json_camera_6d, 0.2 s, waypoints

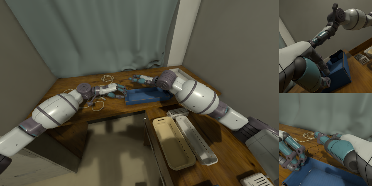R -11 -22 689, -47 62 62, -28 -78 57, 48, tips 95 111 98, 37 174 123, 6 186 129. L -119 20 694, 65 43 63, -70 66 27, 6, tips 22 -48 152, 29 -72 154, 6 -76 154. Base. Head -9 40. Camera 611, 0 -77 -64
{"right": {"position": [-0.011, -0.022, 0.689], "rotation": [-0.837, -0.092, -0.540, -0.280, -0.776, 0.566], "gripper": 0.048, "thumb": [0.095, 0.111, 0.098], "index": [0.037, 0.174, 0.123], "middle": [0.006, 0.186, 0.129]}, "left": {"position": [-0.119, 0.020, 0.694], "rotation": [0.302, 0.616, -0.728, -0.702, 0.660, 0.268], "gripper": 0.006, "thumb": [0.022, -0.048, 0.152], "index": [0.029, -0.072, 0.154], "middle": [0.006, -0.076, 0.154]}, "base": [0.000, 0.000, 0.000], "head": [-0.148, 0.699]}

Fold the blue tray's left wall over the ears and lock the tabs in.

{"right": {"position": [-0.011, -0.022, 0.691], "rotation": [-0.839, -0.091, -0.537, -0.279, -0.774, 0.568], "gripper": 0.032, "thumb": [0.078, 0.122, 0.096], "index": [0.033, 0.164, 0.134], "middle": [0.005, 0.180, 0.136]}, "left": {"position": [-0.118, 0.025, 0.699], "rotation": [0.303, 0.611, -0.732, -0.714, 0.654, 0.250], "gripper": 0.006, "thumb": [0.022, -0.048, 0.151], "index": [0.029, -0.072, 0.154], "middle": [0.006, -0.076, 0.154]}, "base": [0.000, 0.000, 0.000], "head": [-0.145, 0.696]}
